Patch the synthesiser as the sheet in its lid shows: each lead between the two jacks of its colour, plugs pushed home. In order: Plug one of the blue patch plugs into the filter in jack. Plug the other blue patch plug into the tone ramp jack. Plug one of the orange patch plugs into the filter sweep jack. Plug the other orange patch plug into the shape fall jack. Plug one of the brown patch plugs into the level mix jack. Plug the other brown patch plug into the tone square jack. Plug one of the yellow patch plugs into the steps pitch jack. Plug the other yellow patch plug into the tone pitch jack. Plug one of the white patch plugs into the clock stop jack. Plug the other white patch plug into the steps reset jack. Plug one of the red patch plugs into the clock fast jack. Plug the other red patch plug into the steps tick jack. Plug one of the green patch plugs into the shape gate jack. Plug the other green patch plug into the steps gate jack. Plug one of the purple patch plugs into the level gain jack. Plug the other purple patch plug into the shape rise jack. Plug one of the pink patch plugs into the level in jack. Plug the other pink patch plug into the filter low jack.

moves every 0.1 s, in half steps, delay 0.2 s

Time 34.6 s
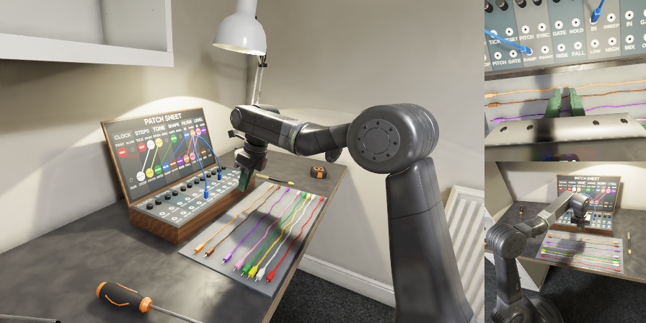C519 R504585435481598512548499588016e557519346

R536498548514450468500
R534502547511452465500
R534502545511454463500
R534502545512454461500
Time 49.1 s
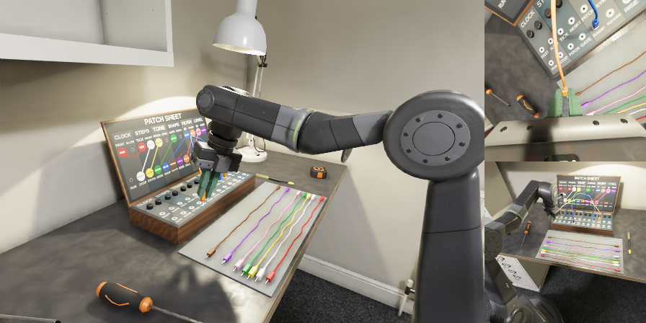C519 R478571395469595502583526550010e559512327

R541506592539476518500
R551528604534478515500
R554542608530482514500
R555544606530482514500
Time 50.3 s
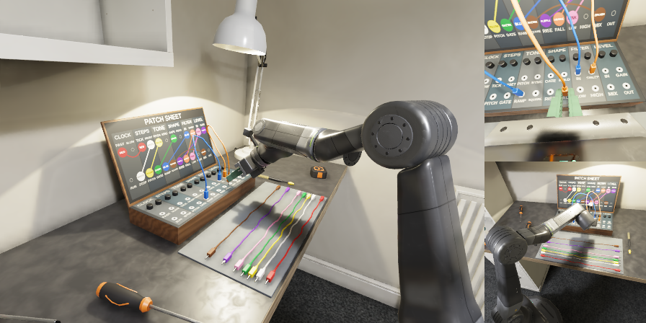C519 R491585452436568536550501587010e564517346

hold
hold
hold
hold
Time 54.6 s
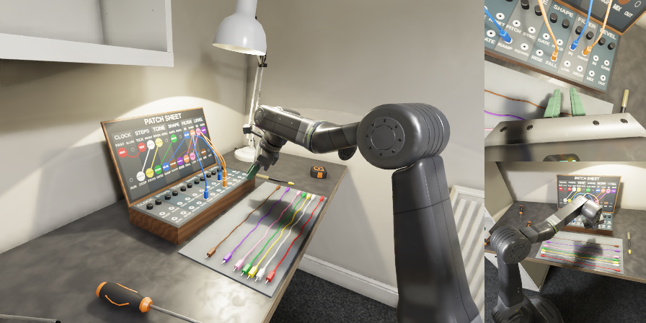C519 R510583454465589529508472596017e563518349

R542502524514464450500
R542504524514464450500
R544502525513464452500
R544500527513464452500
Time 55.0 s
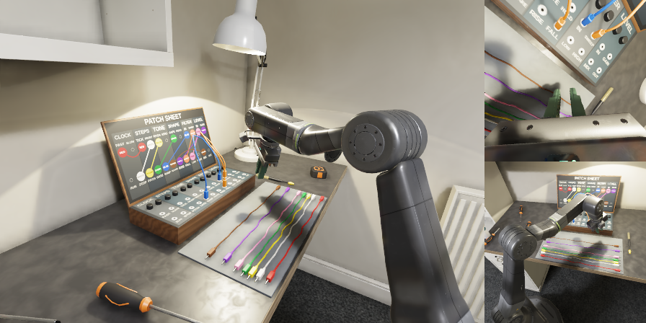C519 R519584459490594532471467590017e559522354

R544500527514464450500
R542504526514464450500
R538512526513466452500
R532532523513466454500
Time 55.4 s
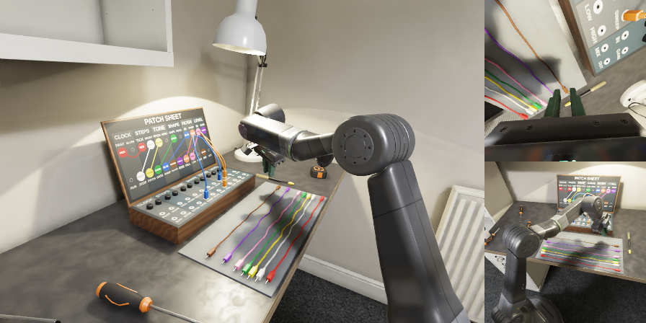C519 R529584465514590541437476574017e556524356

R527552517513468456500
R517560509509474465500
R507554503507484477500
R504532501504492489500
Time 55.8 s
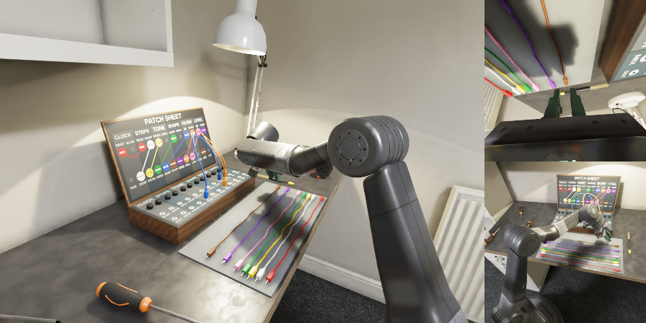C519 R535592470531578554416495555017e554525357

hold
hold
hold
R507502516500500502503
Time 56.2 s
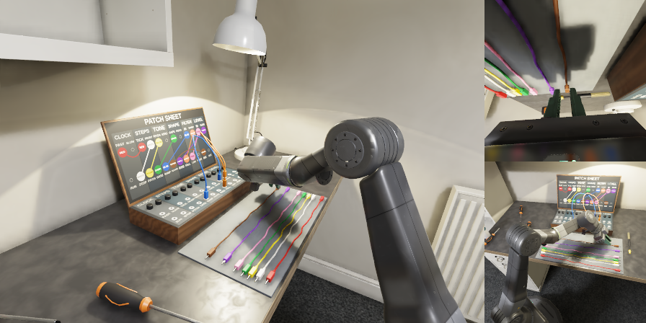C519 R535598470533574558413500550017e553526358

R514506531
R519512536502502500500
R520514534502502500500
R515520529
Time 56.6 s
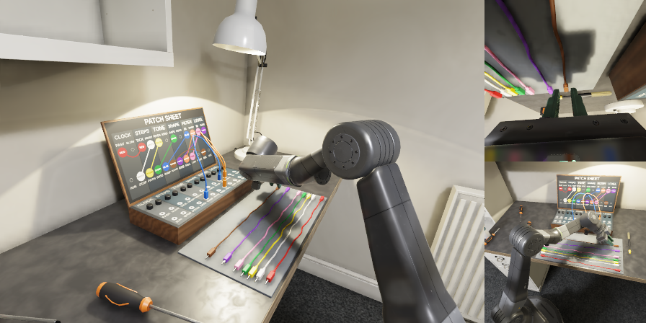C519 R537599475533575558413500550020e553528361

R512524521
R506516509
hold
R500498498
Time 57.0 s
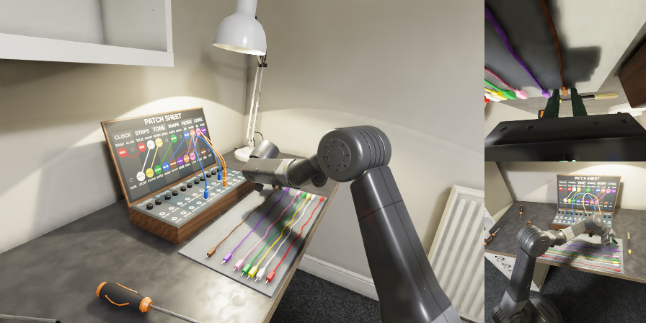C519 R540604480533575558414499551020e553532366

R500498498500500500480
hold
hold
R500500498
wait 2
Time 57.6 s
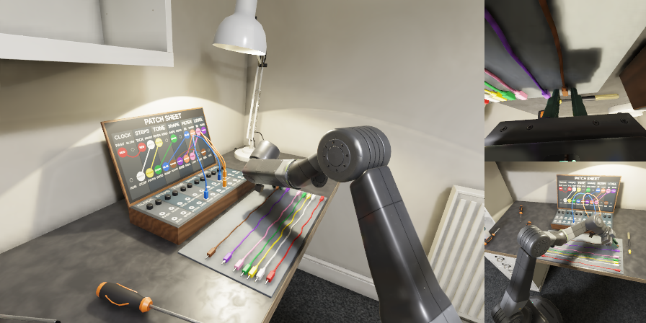C519 R540604481533574558414499551017e553532366

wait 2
R500476498498508512500
R498452498493516523500
R495432493491524535500
R490430490490530543500
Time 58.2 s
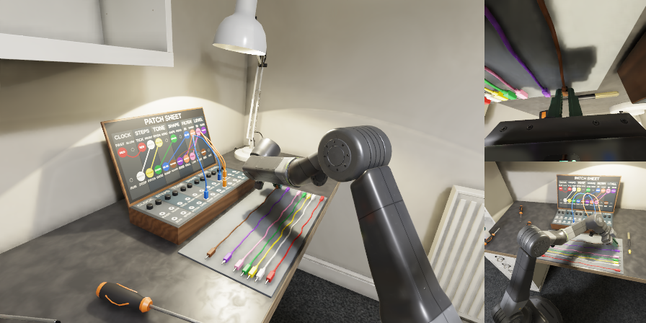C519 R540601480531577556416495554010e554532366

R484442487487534546500
R476462485487536548500
R472480484487536548500
R471490482487534548500
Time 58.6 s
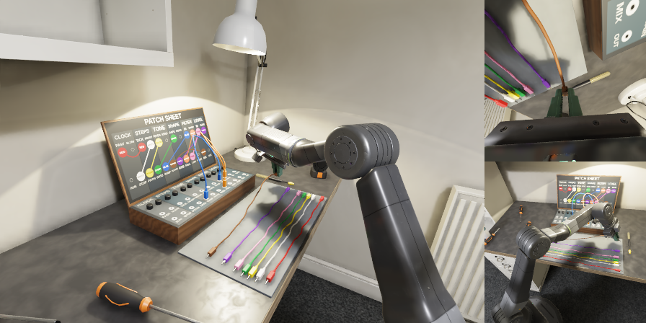C519 R537589478516589543435477572010e556530366

R471496482487534548500
R469494484487536548500
R469492484487536548500
R469492484488534551500
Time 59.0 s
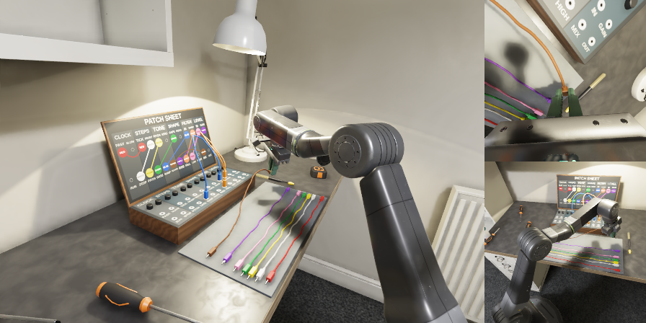C519 R531587475493594533466467588010e559530367

R470492484488534551500
R470490486489536549500
R468492486487536548500
R470490486487534548500
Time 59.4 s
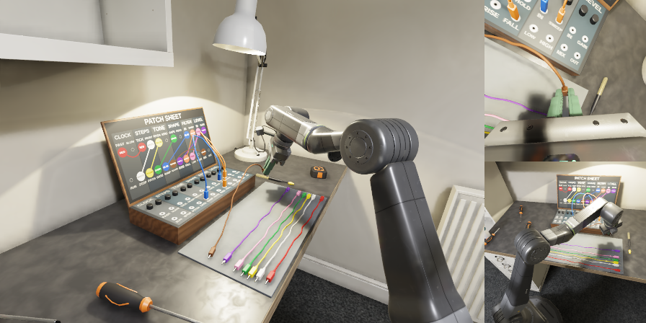C519 R524586472467590529502470595010e563527365

R472488488487534548500
R467488492489534549500
R448494504490530543500
R431498519491524535500
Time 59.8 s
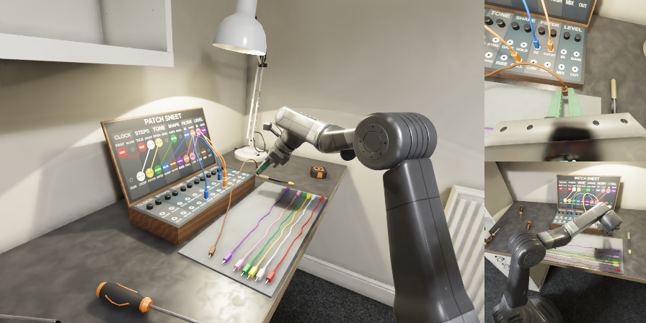C519 R518584470445577532535486593010e567524361

R432506527494514521500
R446506526
R471502515
hold
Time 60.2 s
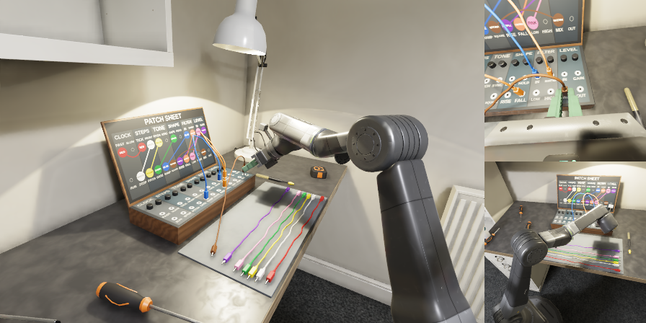C519 R505585474435567537550501586010e565525362

hold
hold
hold
R500506498502500498500
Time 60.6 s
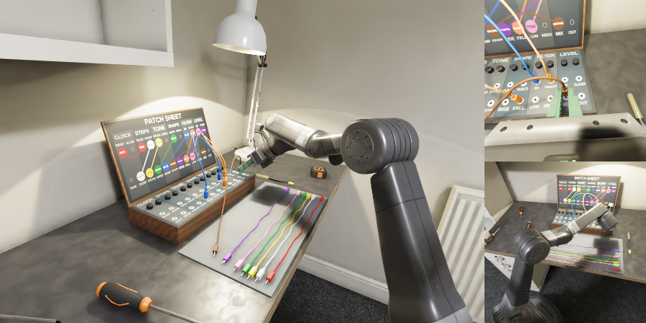C519 R502585476435566537550501587010e563527364

R498514498
R498518498500500498500
R500516498
R500510498
hold
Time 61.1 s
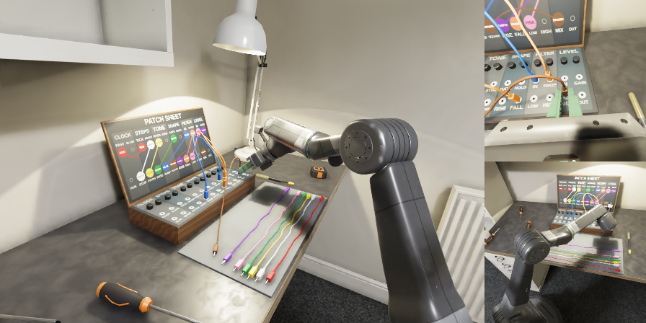C519 R502587475436567538550500587010e563527365

hold
R500518500496500497500
R500530500497500495500
R498532500497500495500
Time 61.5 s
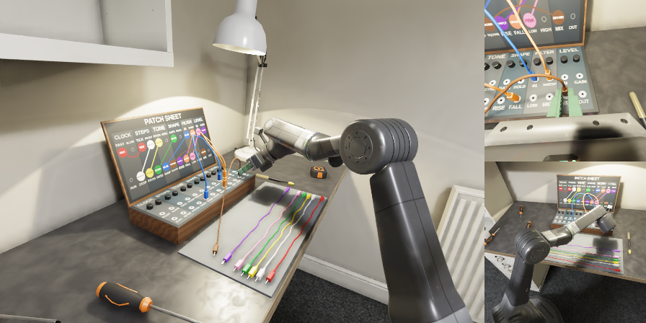C519 R502588475436567538550499587010e563527365

R498536500497500493500
R498532500
hold
R498528500495500495500
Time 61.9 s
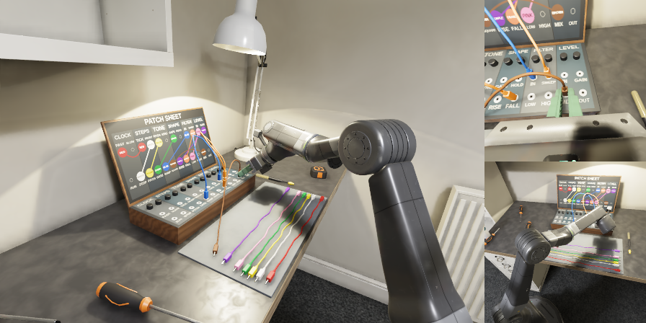C519 R502590475436567538550499586010e562528365

hold
R498526500
R500514500497500495500
R500504498500500498510
R500500498500500498507
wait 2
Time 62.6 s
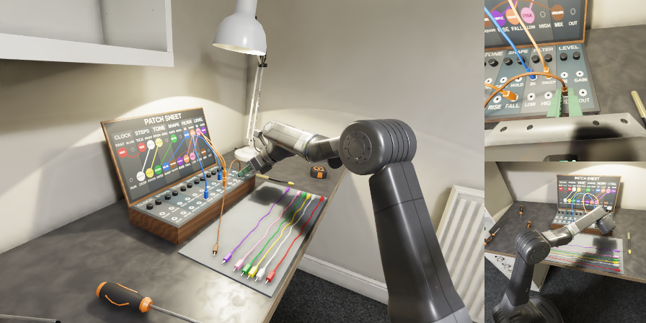C519 R502590475436567538550498586010e563528365

hold
hold
R503494496
R516480489
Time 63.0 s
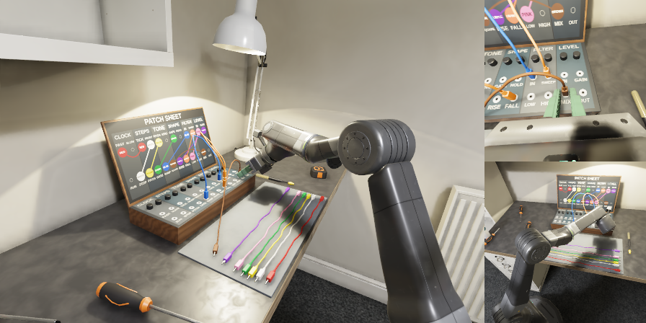C519 R502591475437567538550499586017e562528365

R533464476498502500500
R538454450489508496500
R532460429475518491500
R510478418464526487500
